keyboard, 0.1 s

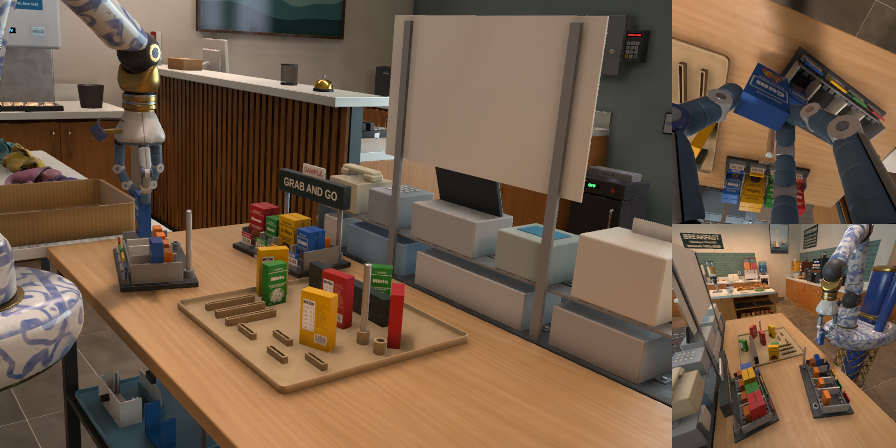R -349 286 1264, -1 100 0, -42 -1 91, 27, tips 0 -46 147, 7 6 147, -7 6 147. Base. Camera 491, 1 25 97, 100 -5 0

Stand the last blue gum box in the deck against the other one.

> a7 f7 w18 e2 x15
